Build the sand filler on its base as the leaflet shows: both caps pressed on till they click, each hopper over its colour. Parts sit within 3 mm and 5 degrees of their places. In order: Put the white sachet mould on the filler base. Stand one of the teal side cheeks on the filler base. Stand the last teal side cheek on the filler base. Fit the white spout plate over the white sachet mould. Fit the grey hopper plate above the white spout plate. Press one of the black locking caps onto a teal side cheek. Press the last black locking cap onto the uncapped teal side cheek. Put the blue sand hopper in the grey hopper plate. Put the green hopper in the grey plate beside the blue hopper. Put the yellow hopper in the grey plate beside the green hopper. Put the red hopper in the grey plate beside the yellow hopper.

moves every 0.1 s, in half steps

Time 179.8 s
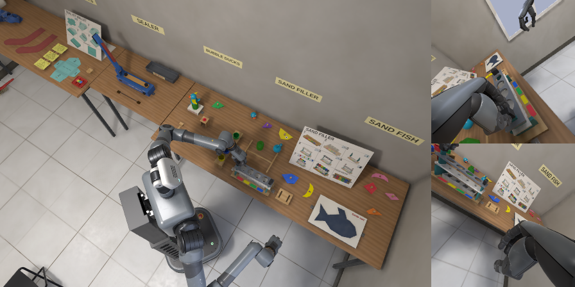C563 R551911306500600501567500574022t517527623i525566625m506566625r487540567e461861237 L512909427500600498413501549010t517469623i524443625m506442625r487458557e404863456

hold
hold
L499502502
L499504502
L500508500
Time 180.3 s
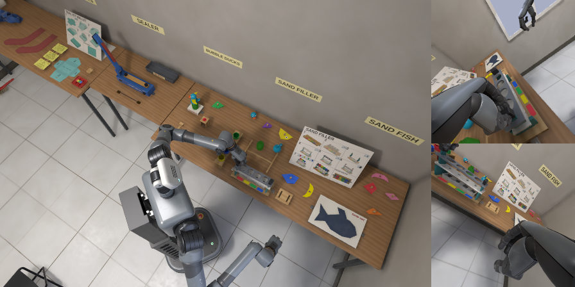C563 R551911306500600501567500574022t517527623i525566625m506566625r487540567e461861237 L511910427500600498413501549010t517469623i524443625m506442625r487458557e404863456

L500508500
L500508500
L500508500
L500508500
L500506500
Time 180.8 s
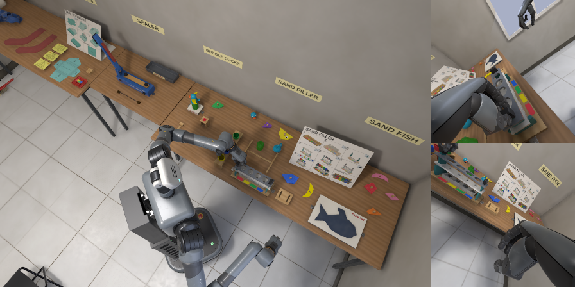C563 R551911306500600501567500574022t517527623i525566625m506566625r487540567e461861237 L511912427500600498413501549010t517469623i524443625m506442625r487458557e403864456

L500506500
L500506500
L500508500
L500508500
L500508500
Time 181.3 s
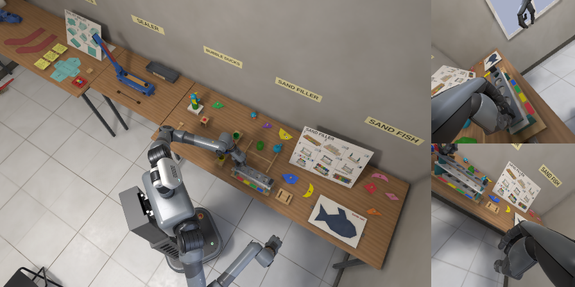C563 R551911306500600501567500574022t517527623i525566625m506566625r487540567e461861237 L511914427500600498413501549010t517469623i524443625m506442625r487458557e403865455

L500508500
L500510500
hold
L499508502
L499506502
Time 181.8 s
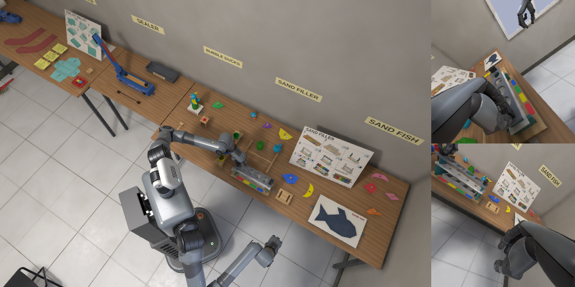C563 R551911306500600501567499574022t517527623i525566625m506566625r487540567e461861237 L512914427500600498413501549010t517469623i524443625m506442625r487458557e404865455

L498504499
hold
L497504501
L497502503t502475491r500499499
L497502501
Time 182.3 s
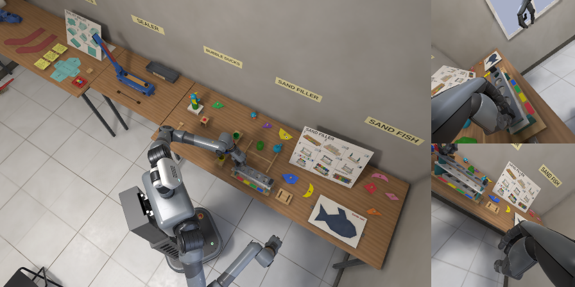C563 R551911306500600501567499574022t517527623i525566625m506566625r487540567e461861237 L511914427500600498413501549010t517469623i524443625m506442625r486457556e403865455

L500500500
L501500503
L502504501
L502506501
hold
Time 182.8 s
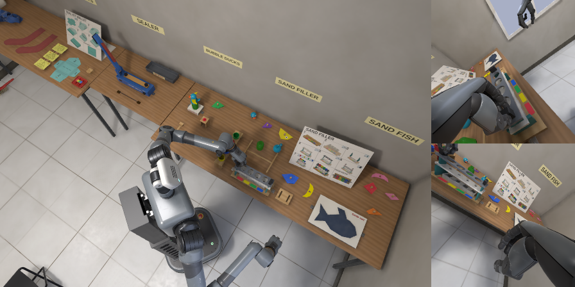C563 R551911306500600501567499574022t517527623i525566625m506566625r487540567e461861237 L512914427500600498413501549010t517469623i524443625m506442625r486457556e404865455

L501506503
L501506504
L503504503
hold
L502504501
L500502500
hold
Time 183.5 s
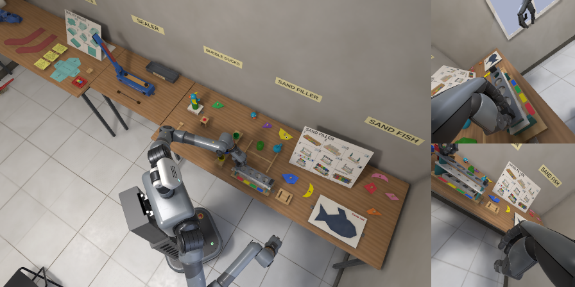C563 R551911306500600501567499574022t517527623i525566625m506566625r487540567e461861237 L512914427500600498413501549010t517469623i524443625m506442625r486457556e404865455

L498500499
L496500499
L499502497
L499504497
L501506498
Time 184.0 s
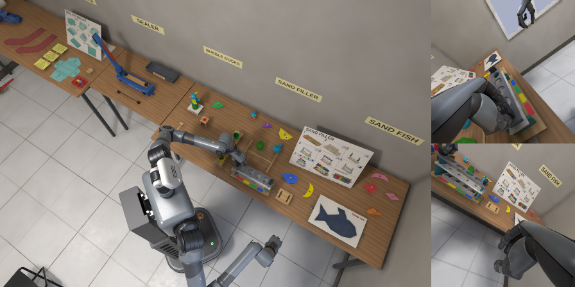C563 R551911306500600501567500574022t517527623i525566625m506566625r487540567e461861237 L512914426500600498413501549010t517469623i524443625m506442625r486457556e404865455

L498508499
L498508499
L498506499
L496504499
L496504501
L496504501
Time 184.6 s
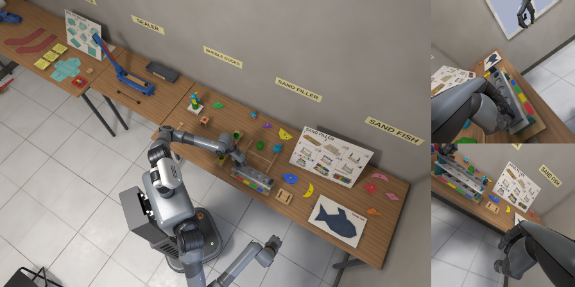C563 R551911306500600501567500574022t517527623i525566625m506566625r487540567e461861237 L511914426500600498413501549010t516469623i524443625m506442625r486457556e403865455

L496502501
hold
L500500500
L501500503
L501502503
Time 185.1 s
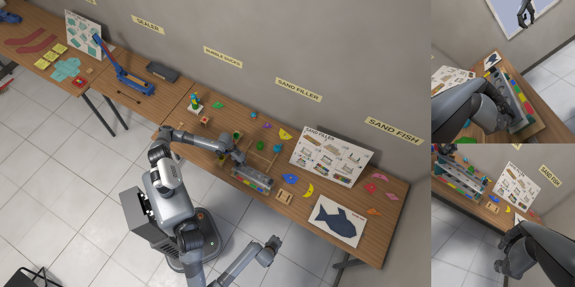C563 R551911306500600501567500574022t517527623i525566625m506566625r487540567e461861237 L511914427500600498413501549010t516469623i524443625m506442625r486457556e403864455

L499504502
L499506502
hold
L499508502
L501506503
L503504505
hold
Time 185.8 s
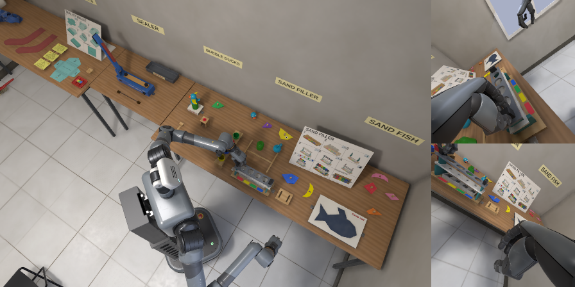C563 R551911306500600501567499574022t517527623i525566625m506566625r487540567e461861237 L511914427500600498413501550010t517469623i524443625m506442625r486457556e403864455

hold
L503502505
L504502506
L504502506
L504500501
L503504499
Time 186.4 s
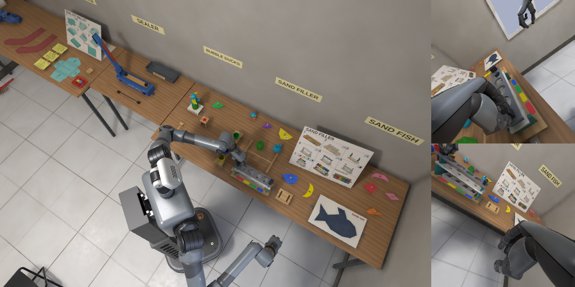C563 R551911306500600501567499574022t517527623i525566625m506566625r487540567e461861237 L512914427500600498413501549010t517469623i524443625m506442625r486457556e404864456

hold
L499506502
hold
L499508502
hold
L501504503
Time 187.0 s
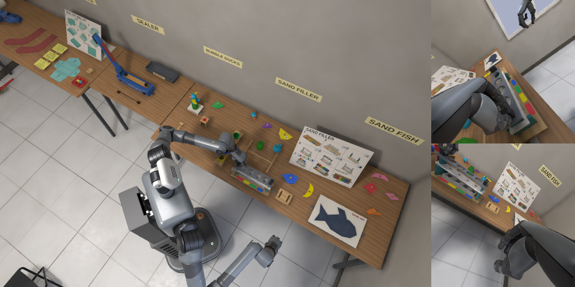C563 R551911306500600501567499574022t517527623i525566625m506566625r487540567e461861237 L512914427500600498413501549010t517469623i524443625m506442625r486457556e404865455

L503504503
hold
L500502500
L499502497
hold
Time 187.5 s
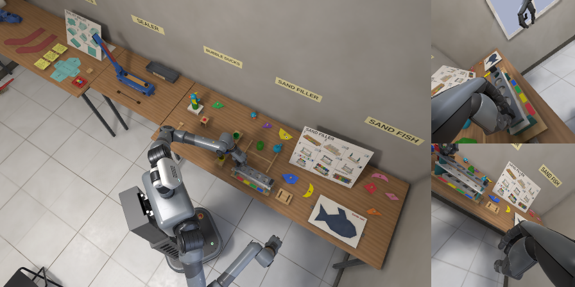C563 R551911306500600501567499574022t517527623i525566625m506566625r487540567e461861237 L512914427500600498413501549010t517469623i524443625m506442625r486457556e404865455

L499498497
L499500497
L500504500
L500508500
L500508500
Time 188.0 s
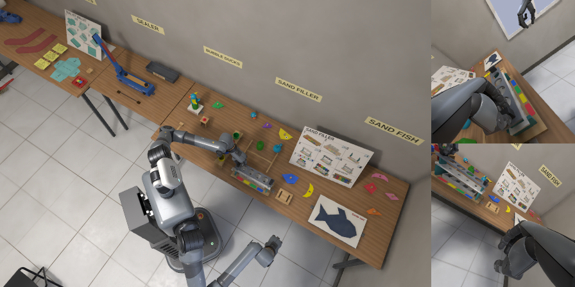C563 R551911306500600501567499574022t517527623i525566625m506566625r487540567e461861237 L512914426500600498413501549010t517469623i524443625m506442625r486457556e404865455

L500510500
hold
Lt504475491m500512494
hold
L498510499499500502500
hold
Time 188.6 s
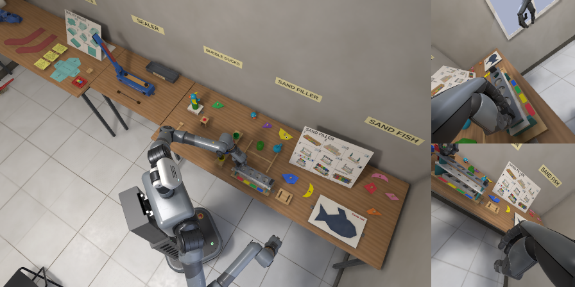C563 R551911306500600501567499574022t517527623i525566625m506566625r487540567e461861237 L512914426500600498413501549010t517470623i524443625m506443625r486457556e404865455

L500508500
L500508500501500503500
hold
L497508501499500502500
L496506501
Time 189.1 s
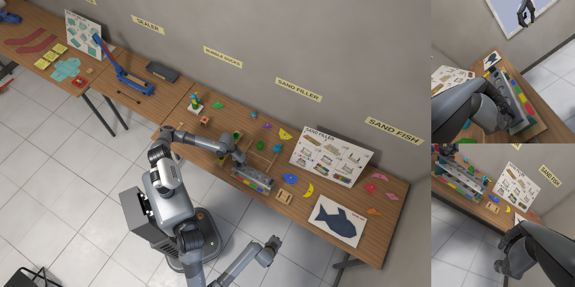C563 R551911306500600501567499574022t517527623i525566625m506566625r487540567e461861237 L512914426499600499413500550010t517470623i524443625m506443624r486457556e405865455

L494504498
hold
hold
L496502499
L495502496
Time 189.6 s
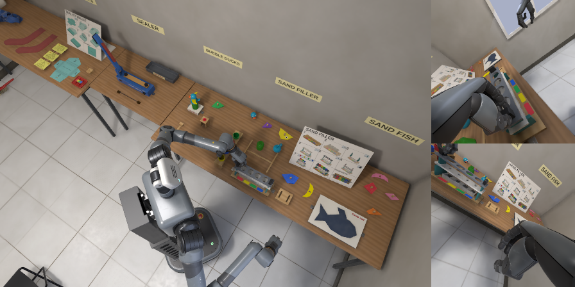C563 R551911306500600501567500574022t517527623i525566625m506566625r487540567e461861237 L511914426499600498413500550010t517470623i524443625m506443624r486457556e404865455

L495502496
L496500499
L497504501
L500506500
hold
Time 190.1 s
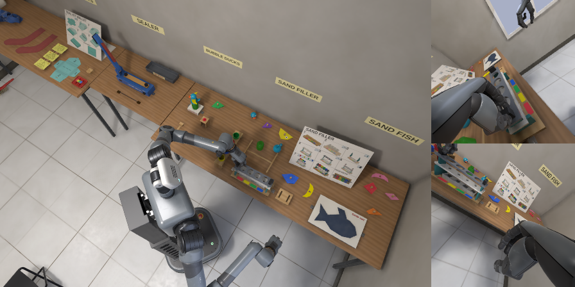C563 R551911306500600501567500574022t517527623i525566625m506566625r487540567e461861237 L511914426499600498413500549010t517470623i524443625m506443624r486457556e404864455

L499506496
L499504497
L496502501
L496504501
L496502501
L497500501
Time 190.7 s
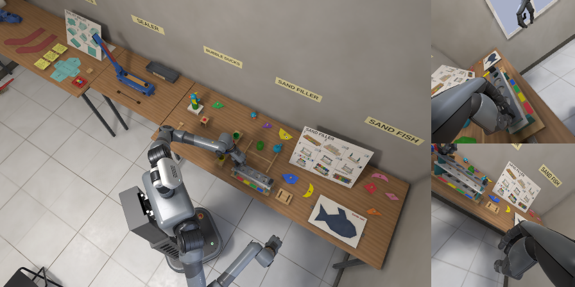C563 R551911306500600501567500574022t517527623i525566625m506566625r487540567e461861237 L511914426499600498413500549010t517470623i524443625m506443624r486457556e403864455

L500502500
L501500503
hold
L501502503
L501504503
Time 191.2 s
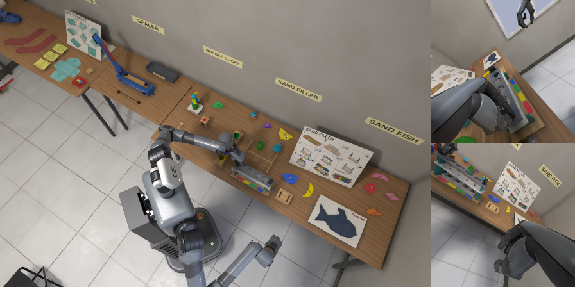C563 R551911306500600501567500574022t517527623i525566625m506566625r487540567e461861237 L511914427499600498413500549010t517470623i524443625m506443625r486457556e403864456

L499506502
hold
L499508502
hold
L501506504
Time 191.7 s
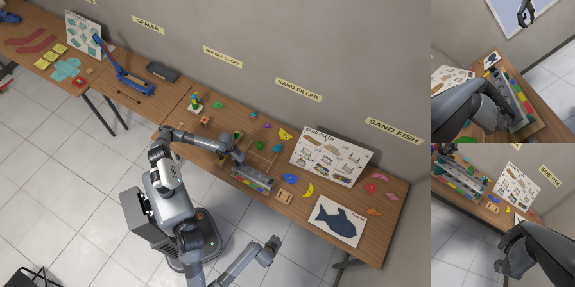C563 R551911306500600501567499574022t517527623i525566625m506566625r487540567e461861237 L511914427499600498413500550010t517470623i524443625m506443624r486457556e403864455

L499504504
hold
L499506502
L499508502t502475491m500511495
hold
L499510504
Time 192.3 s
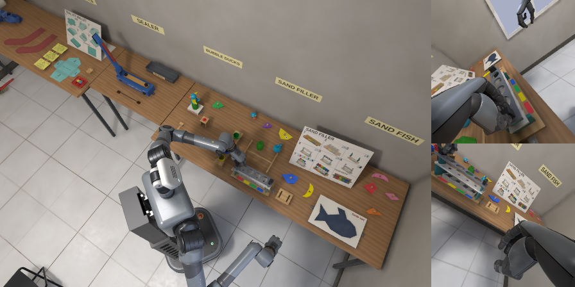C563 R551911306500600501567499574022t517527623i525566625m506566625r487540567e461861237 L511914427499600498413500550010t517470623i524443625m506443625r486457556e403864456

L502506507
hold
L499508504
L497508501
hold
L499510502
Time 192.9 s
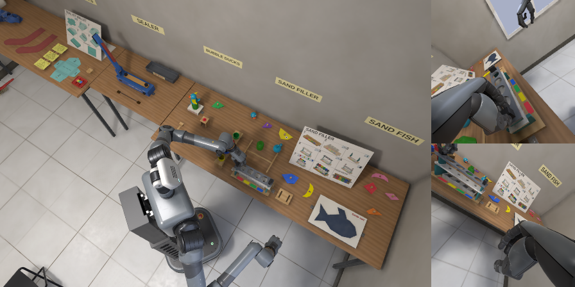C563 R551911306500600501567499574022t517527623i525566625m506566625r487540567e461861237 L511914427499600498413500550010t517470623i524443625m506443625r486457556e404864456

hold
L501506504
L504504508
L504506508
L502504507
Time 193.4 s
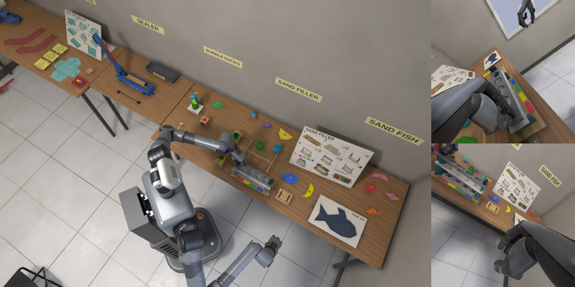C563 R551911306500600501567499574022t517527623i525566625m506566625r487540567e461861237 L512914427499600498413500550010t517470623i524443625m506442625r486457556e404864456

L504504506
L505504504
L502502501
L503502499
hold
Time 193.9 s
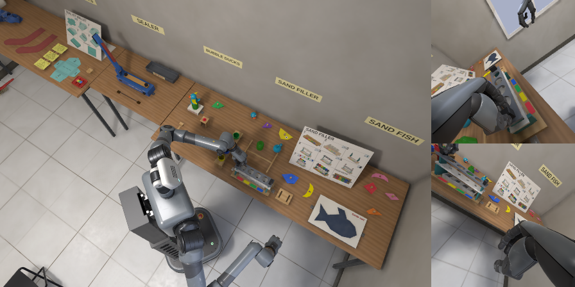C563 R551911306500600501567499574022t517527623i525566625m506566625r487540567e461861237 L512914427498600498413500549010t517470623i524443625m506442625r486457556e405864456

L503500499
L503500499
L503504499
L502506501
hold
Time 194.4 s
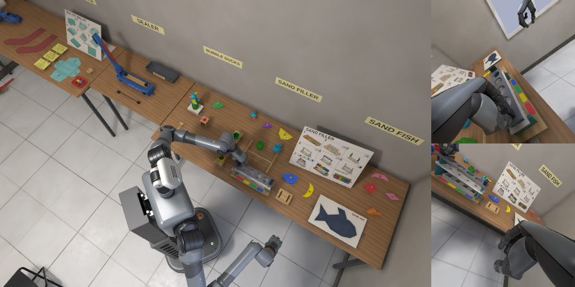C563 R551911306500600501567499574022t517527623i525566625m506566625r487540567e461861237 L512914427499600498413500549010t517470623i524443625m506442625r486457556e405864455

L501506503
L501506504
L499504502
L502504501
L502502501
L498500499
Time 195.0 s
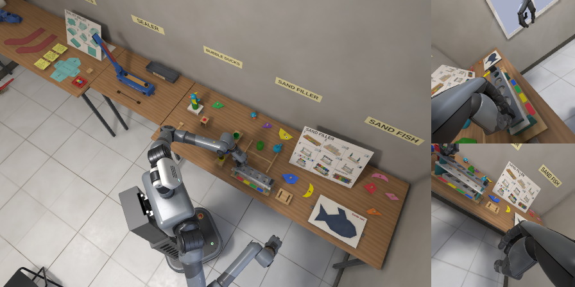C563 R551911306500600501567499574022t517527623i525566625m506566625r487540567e461861237 L513914427498600498413500550010t517470623i524443625m506442625r486457556e405865455

L498502499
L501500498
L501498498
L501500498
L501504498
L501508498
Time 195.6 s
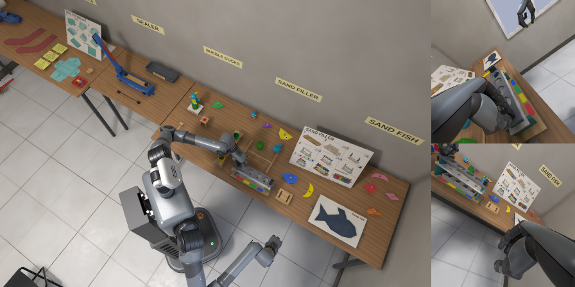C563 R551911306500600501567500574022t517527623i525566625m506566625r487540567e461861237 L512914426499600498413500549010t517470623i524443625m506442625r486457556e405865455

L500510500
hold
L498512499
hold
L499510502
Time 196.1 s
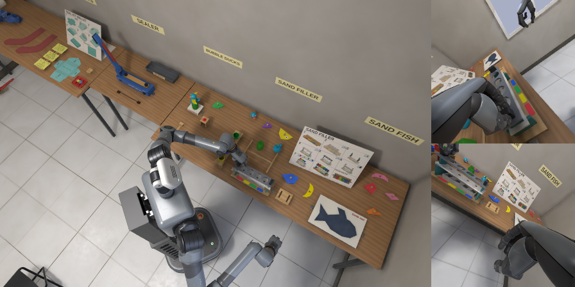C563 R551911306500600501567499574022t517527623i525566625m506566625r487540567e461861237 L512914426499600498413500549010t517470623i524443625m506443625r486457556e405865455

L499508502
hold
L497510501501500503500
L498508499
hold
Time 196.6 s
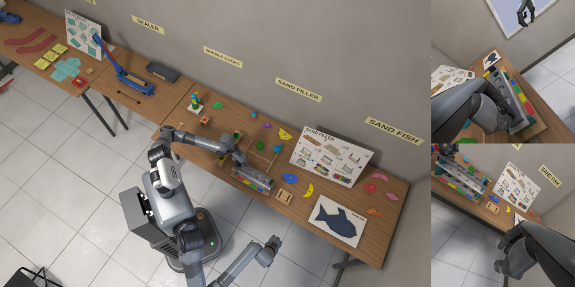C563 R551911306500600501567499574022t517527623i525566625m506566625r487540567e461861237 L512914426498600499413499549010t517470623i524443625m506443625r486457556e405865455

L496506499
L494504498
L494504498
L494502498
L494502498
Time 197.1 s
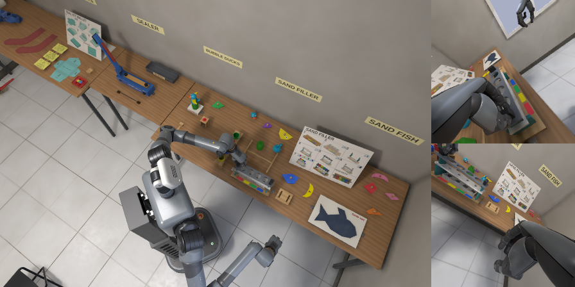C563 R551911306500600501567500574022t517527623i525566625m506566625r487540567e461861237 L512914426498600499413499549010t517470623i524443625m506442625r486457556e405865455

L494502498
L494500498
L496504499
L500506500
hold
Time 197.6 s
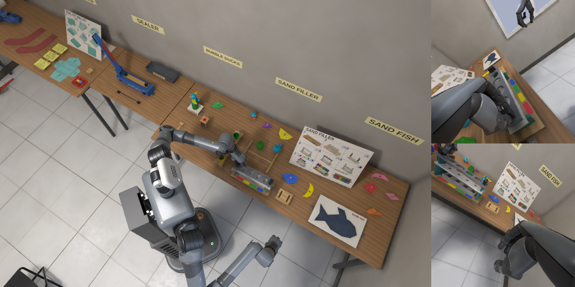C563 R551911306500600501567500574022t517527623i525566625m506566625r487540567e461861237 L511914426498600499413499549010t517470623i524443625m506442625r486457556e404864455

L501506498
hold
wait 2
L496508499t505464483i498521491m500516491r500500501
L496512499t506457477i498524488m500520488
L498516499t507456476i498526487m500521488
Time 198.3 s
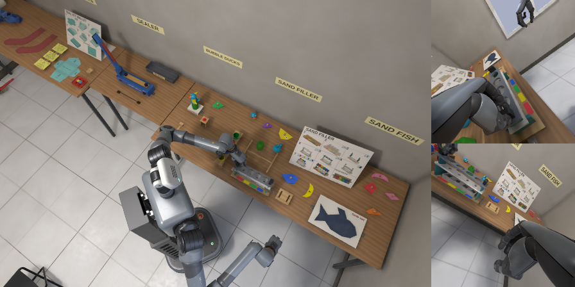C563 R551911306500600501567500574022t517527623i525566625m506566625r487540567e461861237 L511914426499600499413499549009t516469623i524444625m506443624r486457557e404864455

L499518497t507456476
L496522499
L496526499
L494528500
L494532500m500522487
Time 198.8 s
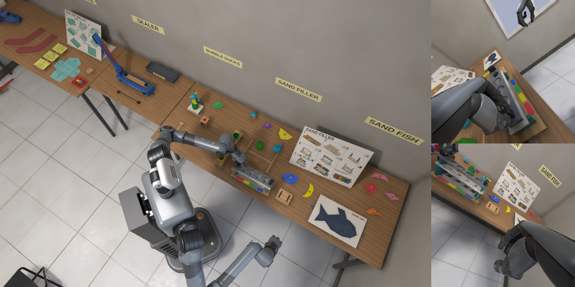C563 R551911306500600501567499574022t517527623i525566625m506566625r487540567e461861237 L512915426500600499413500549009t516469623i524444625m506443624r486457557e404865455

L494534500
L494538500
L494542500
L503502503500500500500
hold
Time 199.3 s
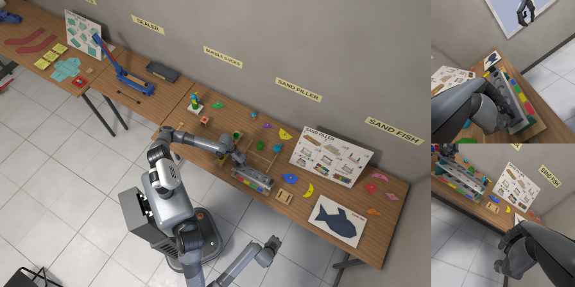C563 R551911305500600501567499574022t517527623i525566625m506566625r487540567e461862237 L512914426500600500413500549009t516469623i524444625m506443624r486457557e404865455

hold
hold
hold
hold
L502502501t504473490i499515494m500513494
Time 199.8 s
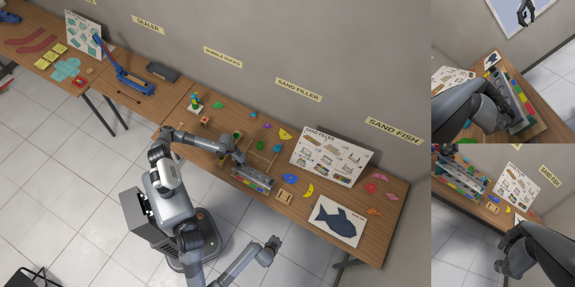C563 R551911306500600501567499574022t517527623i525566625m506566625r487540567e461861237 L512914426500600499413500549009t516469623i524444625m506443624r486457557e404865455

L502500501t500497500i500501500m500501500
Lt500501500i500499500m500499500
Lt500501500i500499500m500499500
Lt500501499i500498499m500498499
L499498502t500501499i500497499m500497499
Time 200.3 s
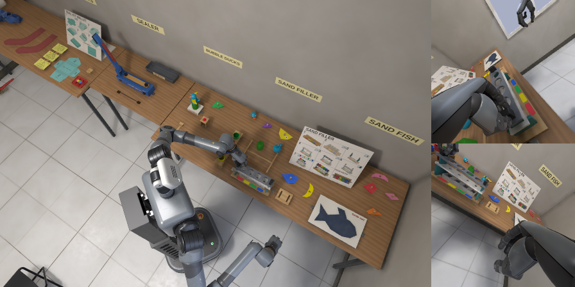C563 R551911306500600501567500574022t517527623i525566625m506566625r487540567e461861237 L512914426500600499413500549015t516473624i524442625m506441625r486457557e404865455

L500486500t500505500i501490500m500492500r500501503
L499470502t501511500i501486500m500487500r500501505
L495448509500498500500t501514500i502483500m500484500r500501505
L488438519499496502500t500515500i502483500m500483500r500501505
L474462546499492502500t500515500i502483500m500483500r500501504
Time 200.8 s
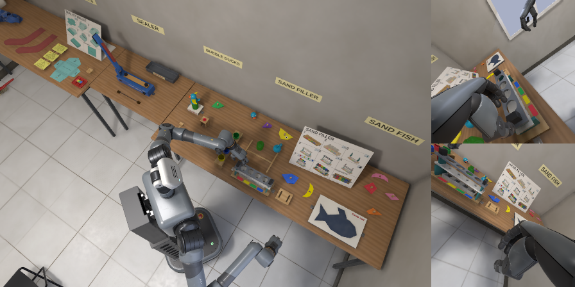C563 R551911306500600501567500574022t517527623i525566625m506566625r487540567e461861237 L511904428500600499412500548049t517487623i526422625m506422624r487458563e403861458

L462494572500488500500t500510500i501488500m500488500r500501504
L454516584500486500500t500505500r500501502
L453524586500484500500
L454528584502484501500
L458530579502484501500
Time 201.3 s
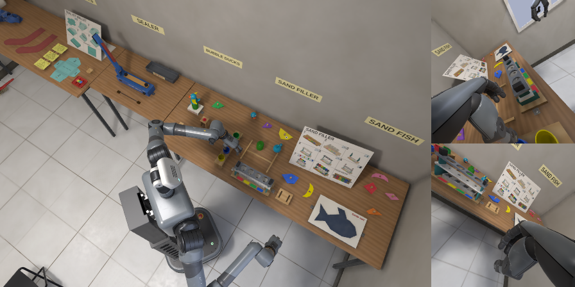C563 R551911306500600501567499574022t517527623i525566625m506566625r487540567e461861237 L499907450500600499407500536070t516497623i527410625m506410624r487460566e389854459

L467542563500488500500
L478552543500492500500
L489544522
L498528506
L500516500
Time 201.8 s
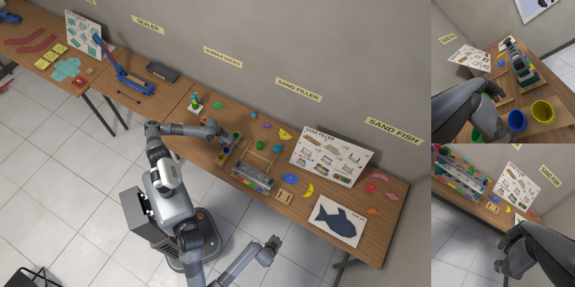C563 R551911306500600501567500574022t517527623i525566625m506566625r487540567e461861237 L494918460500600499405500530070t516497623i527410625m506410624r487460566e385855457

hold
L500502500
hold
hold
hold
L492510498t500493500i500505500m500505500
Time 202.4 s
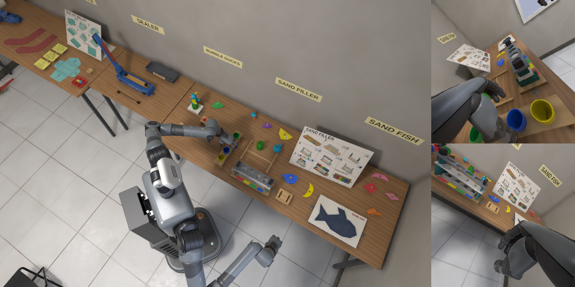C563 R551911306500600501567500574022t517527623i525566625m506566625r487540567e461861237 L494919460500600499405500530070t516497623i527410625m506410624r487460566e385855457

L487520496502500501500
L486532498t500494500i500505500m500505500
L490536499t500495500i500505500m500505500
L494532498t500496500i500505500m500505500
L500524500501498498500t500496500i500505500m500505500
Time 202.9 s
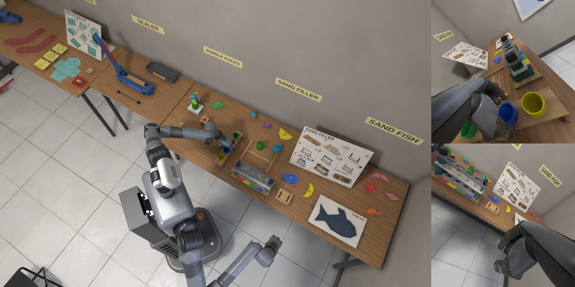C563 R551911306500600501567500574022t517527623i525566625m506566625r487540567e461861237 L491926459499600500405499530053t517488623i527418625m506418624r487460566e384857455

L500514500t500496500i500505500m500505500
L498504499500500500500t500496500i500505500m500505500
Lt500496500i500505500m500505500
Lt500496500i500505500m500505500
Lt500496500i500505500m500501500
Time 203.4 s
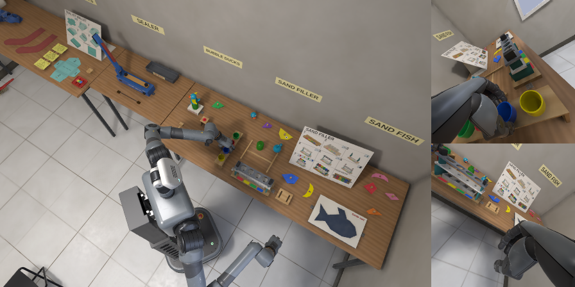C563 R551911306500600501567500574022t517527623i525566625m506566625r487540567e461861237 L491928459500600500404500530040t517482623i526426625m506425625r487460566e384858455

Lt500496500i499505500m500499500
Lt500497500i500502500m500502500
Lt501491499i500504499m500506499r500500498
Lt501490498i500505498r500500497
Lr500500497
